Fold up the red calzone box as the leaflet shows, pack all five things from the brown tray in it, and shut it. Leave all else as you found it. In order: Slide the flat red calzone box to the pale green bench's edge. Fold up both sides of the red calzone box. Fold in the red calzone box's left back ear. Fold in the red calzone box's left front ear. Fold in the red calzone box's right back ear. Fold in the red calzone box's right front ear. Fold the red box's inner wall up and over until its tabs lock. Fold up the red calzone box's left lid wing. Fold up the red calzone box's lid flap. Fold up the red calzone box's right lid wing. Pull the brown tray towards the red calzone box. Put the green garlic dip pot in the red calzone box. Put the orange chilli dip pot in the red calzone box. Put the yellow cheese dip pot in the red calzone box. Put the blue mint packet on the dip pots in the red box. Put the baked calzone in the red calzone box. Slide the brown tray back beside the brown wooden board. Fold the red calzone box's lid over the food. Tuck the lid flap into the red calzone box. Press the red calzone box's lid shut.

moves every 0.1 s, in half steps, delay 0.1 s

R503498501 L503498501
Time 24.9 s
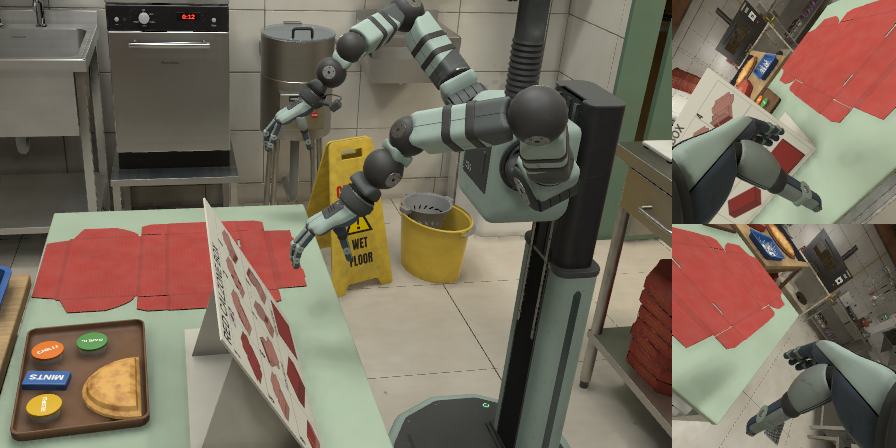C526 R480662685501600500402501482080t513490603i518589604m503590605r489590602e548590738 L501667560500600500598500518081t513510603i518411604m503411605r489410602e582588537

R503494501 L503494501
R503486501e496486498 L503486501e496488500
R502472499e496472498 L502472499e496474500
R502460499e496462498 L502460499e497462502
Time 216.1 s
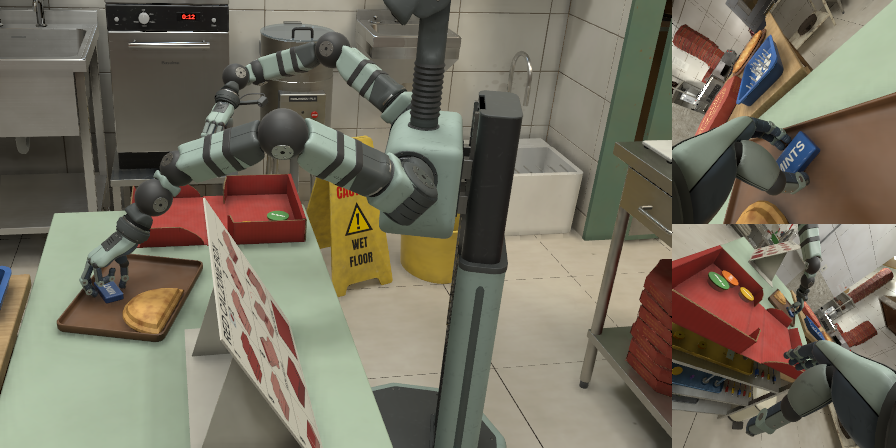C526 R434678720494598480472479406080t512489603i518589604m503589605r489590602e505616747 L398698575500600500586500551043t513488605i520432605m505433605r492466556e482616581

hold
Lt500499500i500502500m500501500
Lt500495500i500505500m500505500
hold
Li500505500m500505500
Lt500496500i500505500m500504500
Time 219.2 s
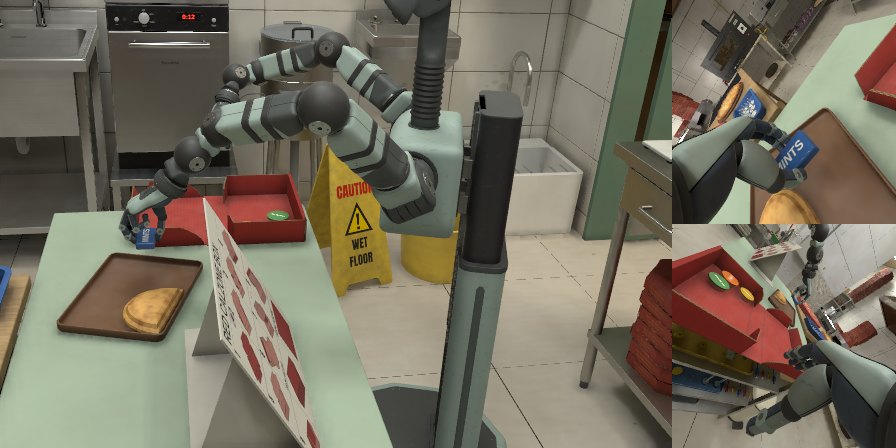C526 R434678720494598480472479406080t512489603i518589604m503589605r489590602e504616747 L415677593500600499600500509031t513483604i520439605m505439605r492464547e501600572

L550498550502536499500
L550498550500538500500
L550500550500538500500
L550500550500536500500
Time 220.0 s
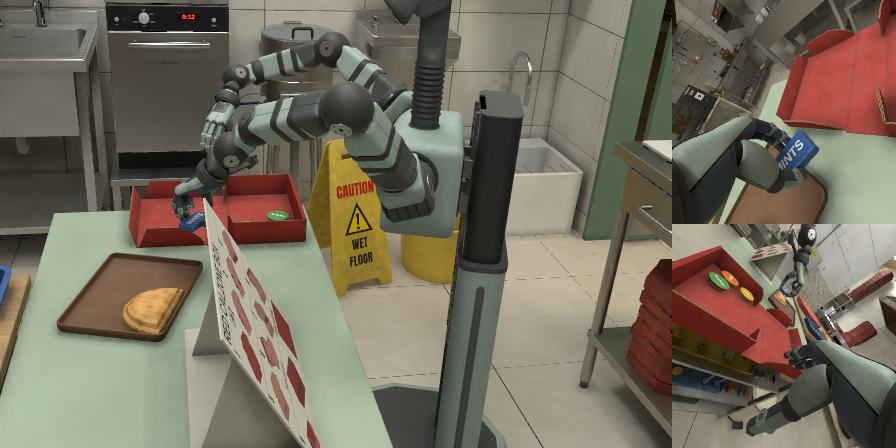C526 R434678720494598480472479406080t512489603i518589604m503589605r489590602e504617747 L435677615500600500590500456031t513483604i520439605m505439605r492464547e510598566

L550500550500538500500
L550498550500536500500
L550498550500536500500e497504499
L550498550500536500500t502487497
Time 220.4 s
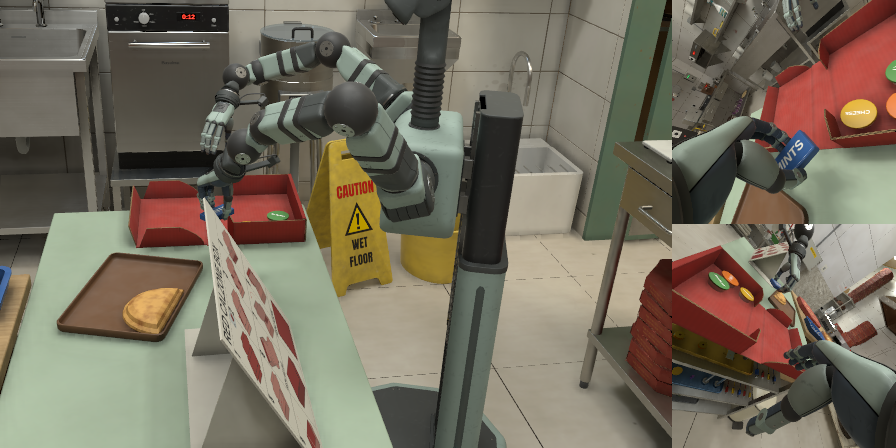C526 R434678720494598480472479406080t512489603i518589604m503589605r489590602e504617747 L447677627499600500572500431031t513483604i520439605m505439605r492464547e512598565

L549500548501536497500
L549500548501538497500
L550500550500538500500
L550500550500536500500
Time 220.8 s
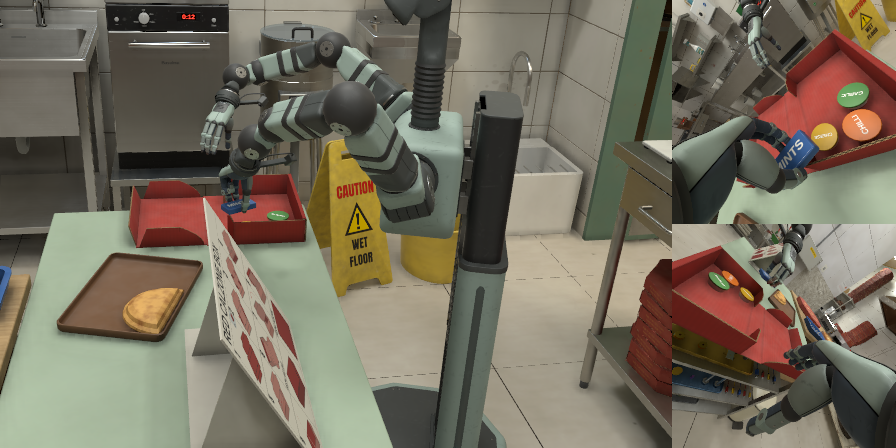C526 R434678720494598480472479406080t512489603i518589604m503589605r489590602e504617747 L455677636500600500554500416031t513483604i520439605m505439605r492464547e511598566

L547504549500534500500
L538536538500528500500
L527568526502520499500
L514572512502510499500
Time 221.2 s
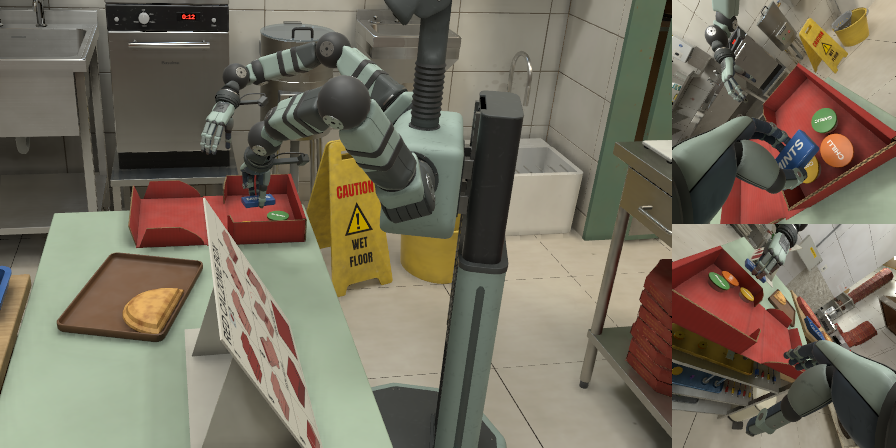C526 R434678720494598480472479406080t512489603i518589604m503589605r489590602e504617747 L465680646499600499531500405031t513483604i520439605m505439605r492464547e507597571

L506556503
L503538498
L502524499500500500500t501491498i499505499m500505498
L502510499t500497500i500502500m500502500
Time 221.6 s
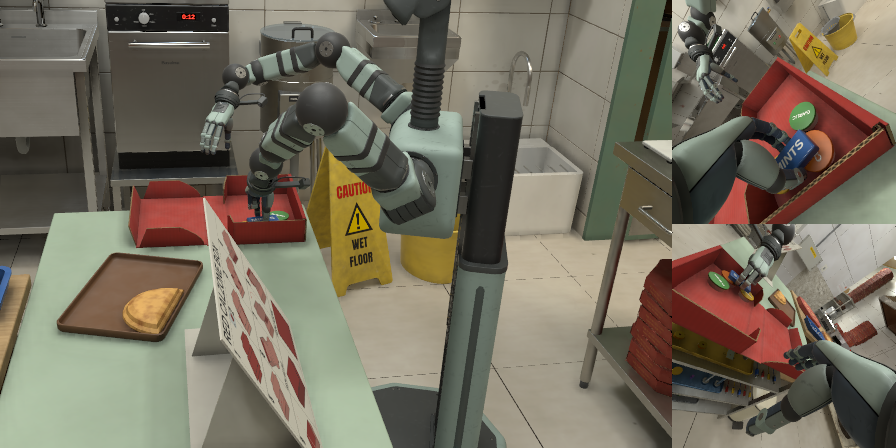C526 R434678720494598480472479406080t512489603i518589604m503589605r489590602e504617747 L466693648500600500527500404031t513483604i520439605m505439605r492464547e499601574

Lt500499500i500499500m500499500
Lt500500501
Lt500501500i500499500m500499500
Li500499500m500498500
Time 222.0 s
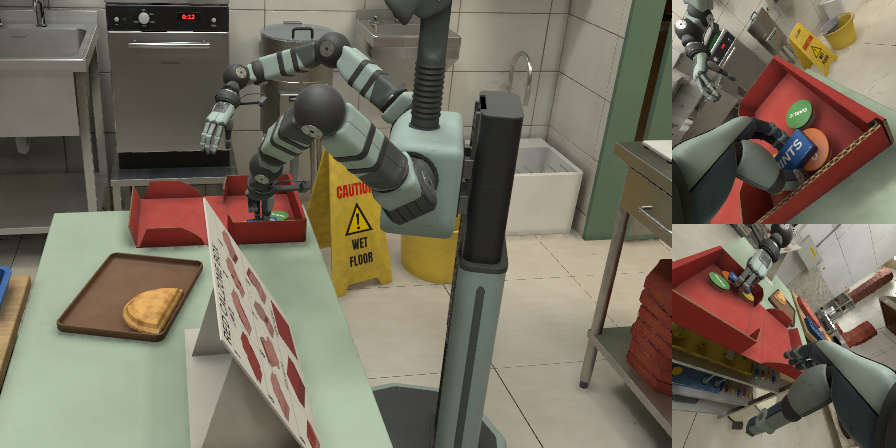C526 R434678720494598480472479406080t512489603i518589604m503589605r489590602e504617747 L467694648500600500527500404034t513485605i520438605m505438605r492464547e498602574

Lt500502499i500496500m500496500
Lt500504499i500495500m500494500r500501502
Lt500504500m500496500r500501504
L500498500r500501504
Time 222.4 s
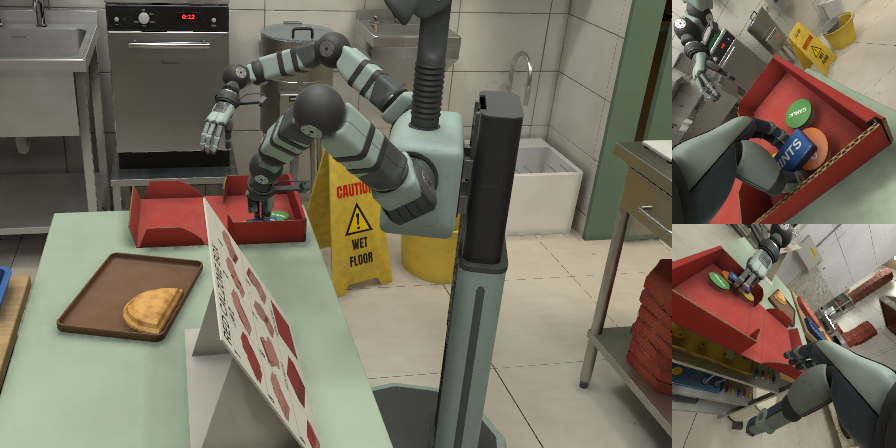C526 R434678720494598480472479406080t512489603i518589604m503589605r489590602e504617747 L467694648500600500527500404043t513488604i520433605m505433605r492465549e498602574

Lt499501500r500501505
L500498500r500501504
Lr500501504
hold
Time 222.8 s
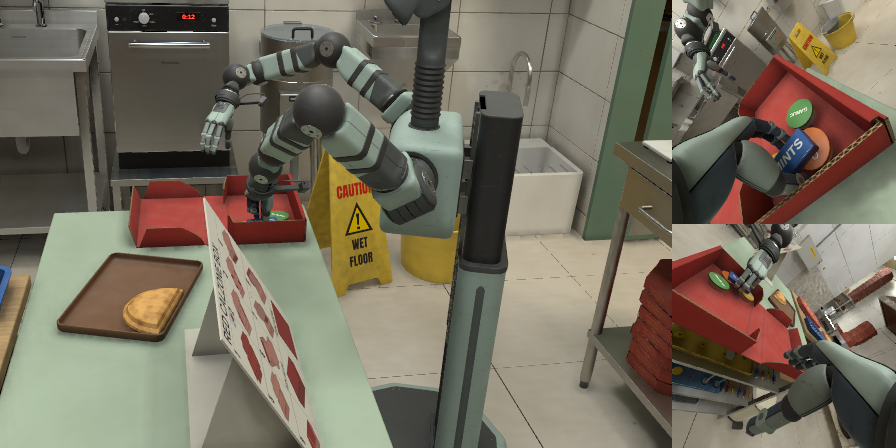C526 R434678720494598480472479406080t512489603i518589604m503589605r489590602e504617747 L466694648500600500527500404044t513489604i520432605m505433605r492466553e498602574

hold
L502480499
L502456499m500499500
L498428492499498503500
L492416479499492503500t500502500i500498500m500498500
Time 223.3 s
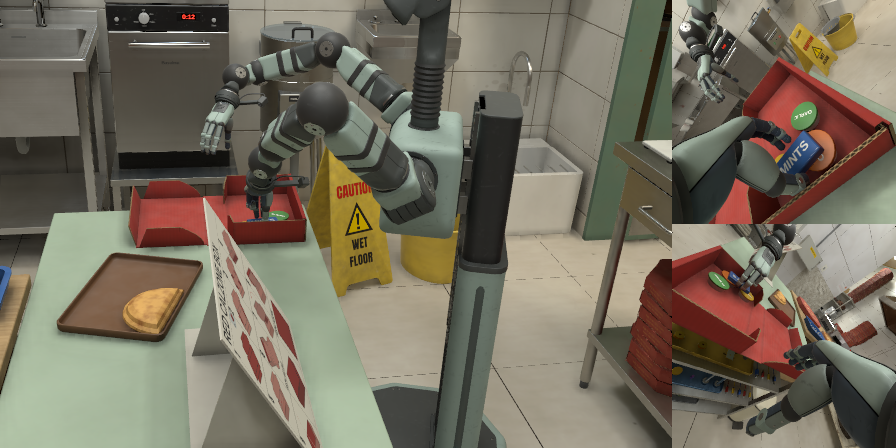C526 R434678720494598480472479406080t512489603i518589604m503589605r489590602e504617747 L466688648500600500527500404044t512489604i520432605m505432605r492466555e504599572

L476438451495480503500t500503500i500497500m500497500e546488468
L461472426491470505500t500502500i500498500m500499500
L452494414492466507500t500504500i500496500m500496500
L451498413492466507500t500501500i500499500m500499500
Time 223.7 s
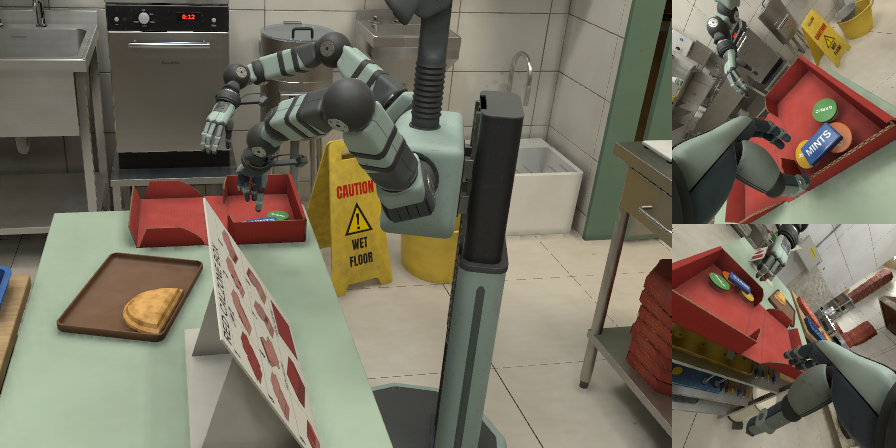C526 R434678720494598480472479406080t512489603i518589604m503589605r489590602e504617747 L461677638498600496539498408048t512491604i520430605m505430605r492466555e511597567

L453498412491466508500t500504500i500496500m500496500
L454498413491466508500t500501500i500499500m500499500
L452498414492466510500t500504500i500496500m500496500
L452498414491464508500t500501500i499500500m500499500
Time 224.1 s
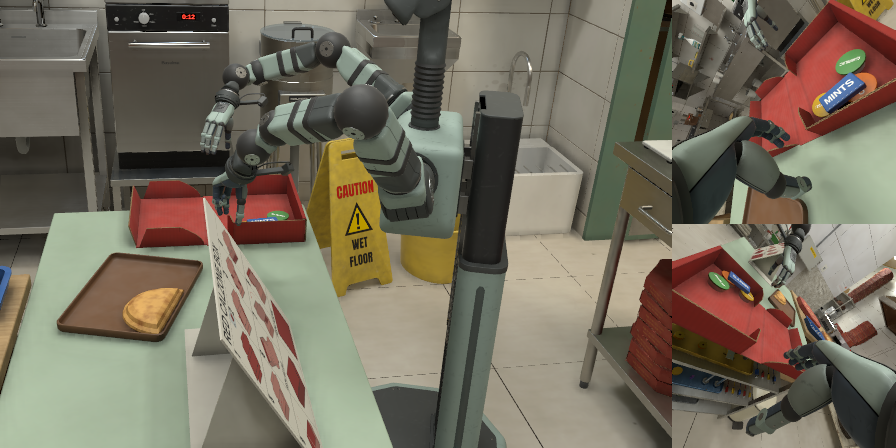C526 R434678720494598480472479406080t512489603i518589604m503589605r489590602e504617747 L449677617494599489564495423054t512494604i520427605m505427605r492466555e517598561

L452498414491464508500t500504500i500496500m500496500
L453498416491466508500t500501500i500499500m500499500
L453498416491466508500t500504500i500496500m500496500
L452498414491466508500t500501500i500499500m500499500e486508499
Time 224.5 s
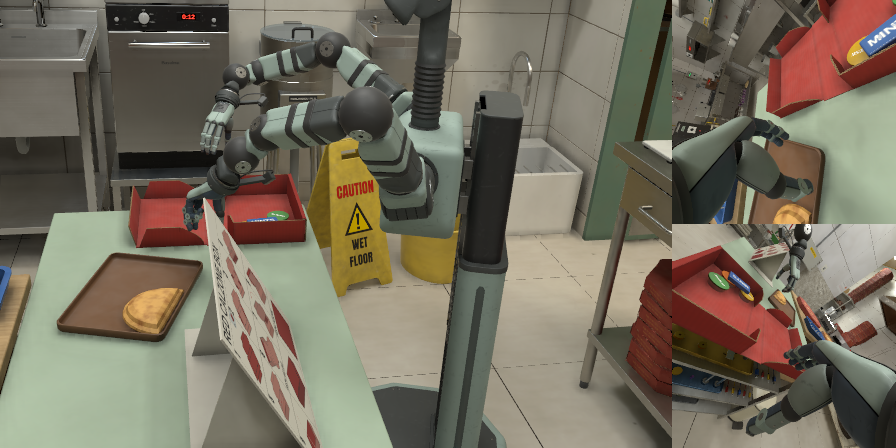C526 R434678720494598480472479406080t512489603i518589604m503589605r489590602e504617747 L440677601493598482580495440060t512497604i520424606m506424605r492466555e518598561

L452498414492466510500t500504500i500496500m500496500
L452498414492466510500t500501500i500499500m500499500
L452498414491466508500t500504500i500496499m500496500
L454498418492466507500t500501500i500500499m500499500
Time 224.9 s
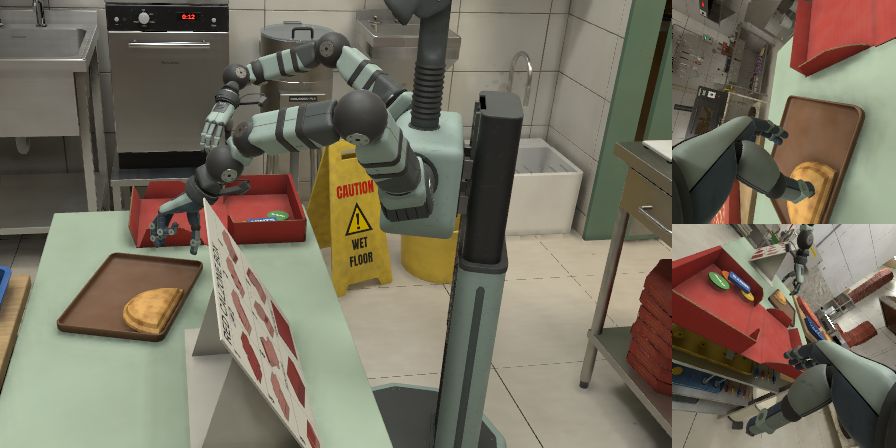C526 R434678720494598480472479406080t512489603i518589604m503589605r489590602e504617747 L429677581493596474593497462065t512499604i520421606m506422605r492466555e515600561

L462498432492472507500t500504500i500496500m500496500
L471498447494478506500t501501500i500500501m499500500
L480498463496484505500t501504500i500497500m500497500
L487498473498488504500t500506500i500495500m500494500
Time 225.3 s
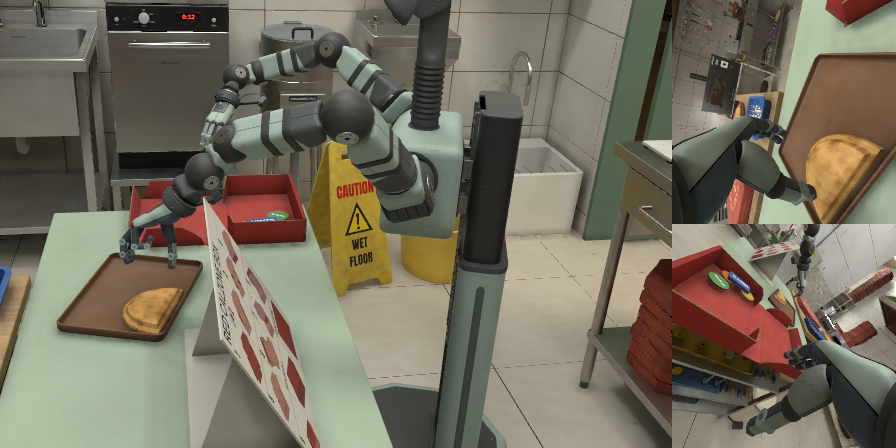C526 R434678720494598480472479406080t512489603i518589604m503589605r489590602e504617747 L420677566495594468598499483071t512502604i520418605m505419605r492466555e510601563

L494498485t500508499i500493499m500491500
Li500494499
hold
Lm500499500
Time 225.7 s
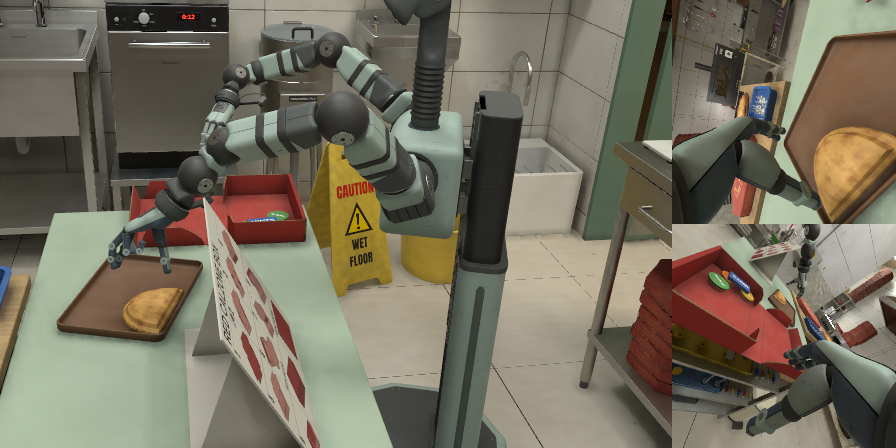C526 R434678720494598480472479406080t512489603i518589604m503589605r489590602e504617747 L418677562496594466599500488081t512509604i520412605m505411605r492466555e508601564

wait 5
Lt500501500i500499500
Lt500506498i499493497m500496499r500500505
Lt500513493i498485492m499489494r499492525
Lt499517489i498483489m499486491r497460541
Lt499515488i498485488m498486489r498436532
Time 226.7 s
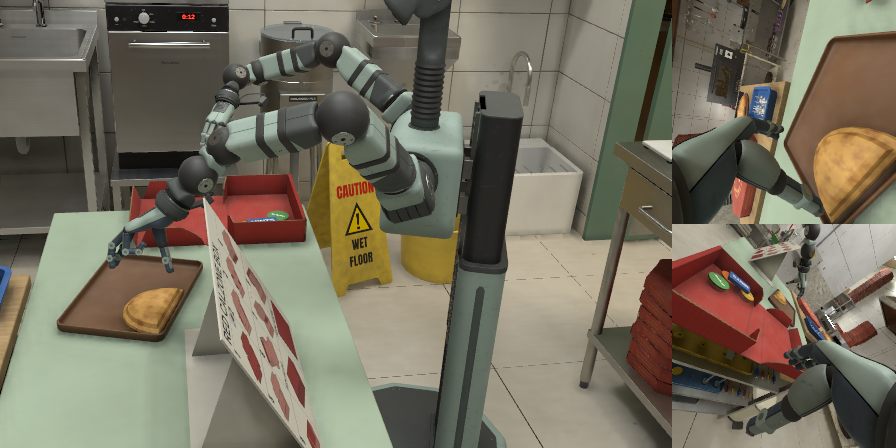C526 R434678720494598480472479406080t512489603i518589604m503589605r489590602e504617747 L418677563496594466599500488081t512516601i519405602m505406604r491467562e508601564

Li499492492m499488491r499434511
Li500494493m499492494
Lt501502498
Lr500490495
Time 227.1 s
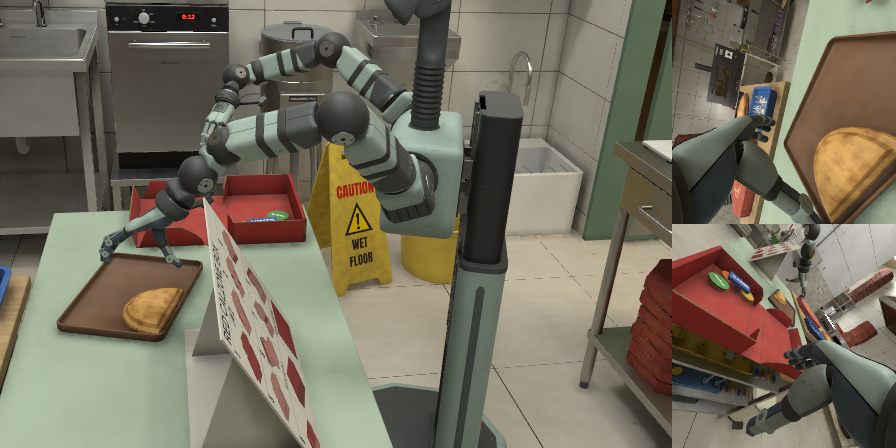C526 R434678720494598480472479406080t512489603i518589604m503589605r489590602e504617747 L418677563496594466599500488081t511530590i518392592m504391592r489399593e508601564

L502506503t501498503i500504503m500504503r500498500
L503522505504500500500t501499501i500502501m500502501
L503534505506500499500t500496503i500503502m500502501r500505504
L503538505506500499500t500499501i500501502m500502502r500502502
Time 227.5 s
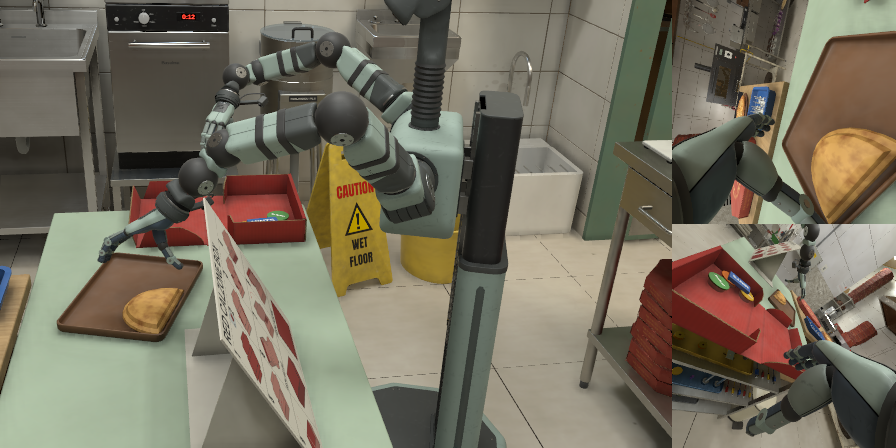C526 R434678720494598480472479406080t512489603i518589604m503589605r489590602e504617747 L418680563496595468599500488081t513529591i518393592m503392593r489393591e507603563

L503534505506500499500t500496503i500505504m500505504r500504503
L503528505506500499500r500505504
L503522505504500500500t500494505i500507505m500505504r500505504
L502514503503500501500m500505504r500505503
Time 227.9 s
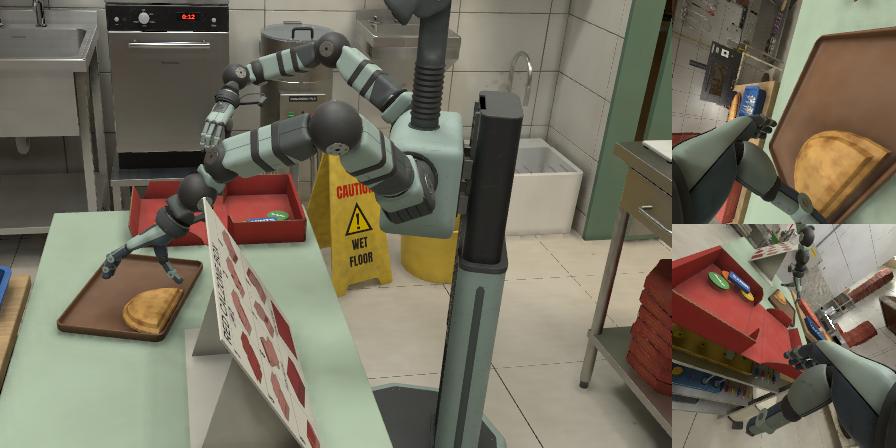C526 R434678720494598480472479406080t512489603i518589604m503589605r489590602e504617747 L419687564497596472599500488081t513526594i518397595m503396596r489398595e505606561

L502512503503500501500t500495503i500504503m500505503r500504503
L504510502503500501500t500499500i500505503m500505503r500503502
L504508502t500498501
Lt500498501
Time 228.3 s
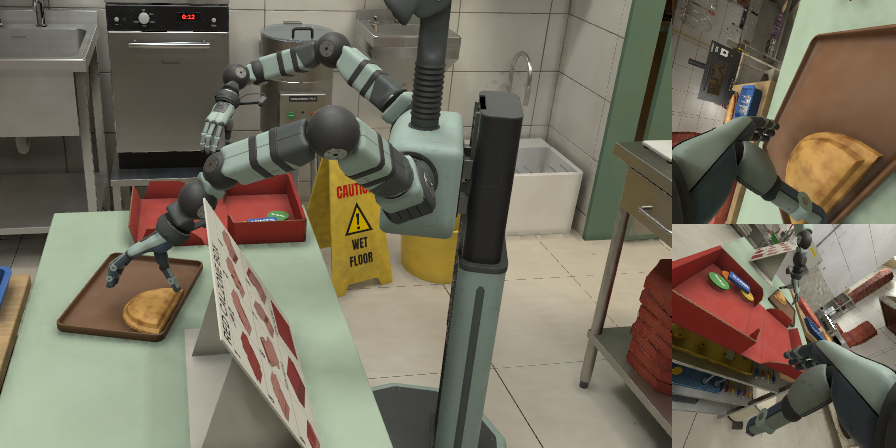C526 R434678720494598480472479406080t512489603i518589604m503589605r489590602e504617747 L419690565497596474599500488081t513521597i518401599m503401600r490402598e505607560

Lt500497502i500499500
Lt500497501i500502501m500502500
Lt500501500i500501500m500501500
L502498499t500499500i500502501
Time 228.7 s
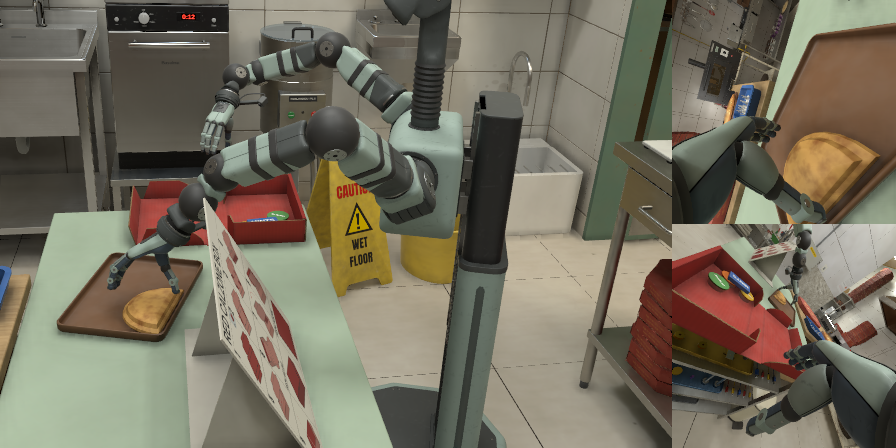C526 R434678720494598480472479406080t512489603i518589604m503589605r489590602e504617747 L419691565497596474599500488081t513518599i518405600m503404601r490402598e504607560

Lt500496502i500503501m500501501
R503500501 Lt500499501i500499500m500499500
hold
Lt500502499m500499500
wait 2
L503514501
